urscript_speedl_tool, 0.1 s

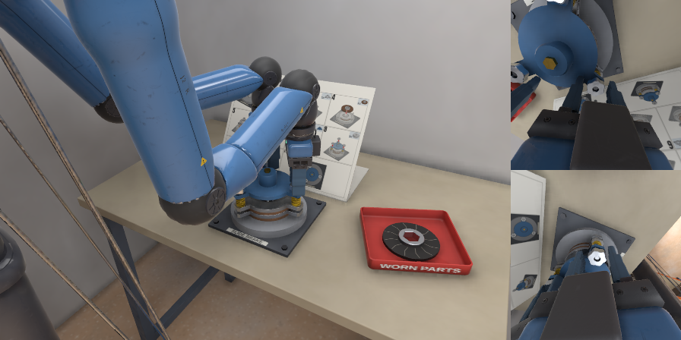R 75 466 700, -1 100 0, 1 0 -100, 45. L 10 468 814, 0 100 0, -49 0 87, 45. Base. Camera 586, -2 52 85, 100 4 0

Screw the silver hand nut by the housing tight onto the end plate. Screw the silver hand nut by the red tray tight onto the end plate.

speedl(in_tool([0.000, 0.000, 0.000, -0.04, 0.01, -0.17]), a=5) # right
rq_move(133) # right
speedl(in_tool([0.000, 0.000, 0.000, 0.00, 0.01, -0.21]), a=5) # left
rq_move(131) # left
set_base([0.000, 0.000, 0.00])
